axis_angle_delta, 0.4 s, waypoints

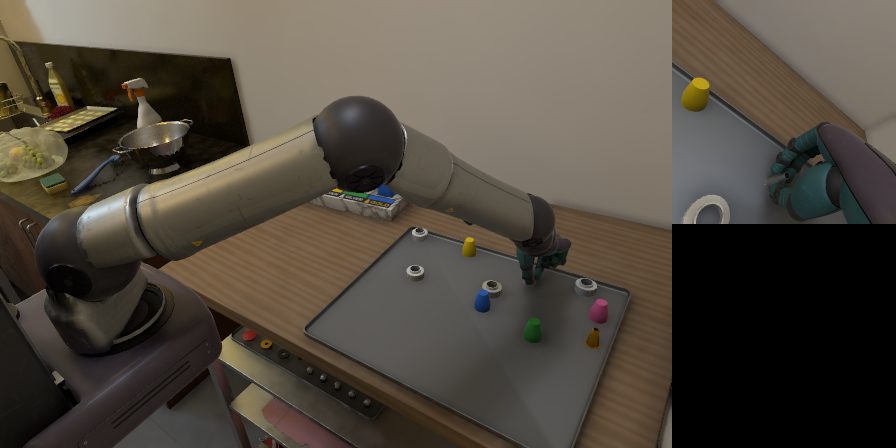R 651 -353 25, 6 0 -100, 100 2 6, 7, tips 15 36 124, 24 59 126, 6 58 125, -10 40 63, -21 39 57. Base. Camera -98 -552 627, 63 57 -53, 62 -78 -11

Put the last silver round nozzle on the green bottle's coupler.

position: 0.9 3.2 4.0; gripper: 0.0; thumb: 0.1 1.0 -0.3; index: -0.1 -0.6 -0.2; middle: 0.0 -0.4 -0.2; ring: 0.0 0.0 -0.5; little: 0.0 0.0 -0.4
base: 0.0 0.0 0.0
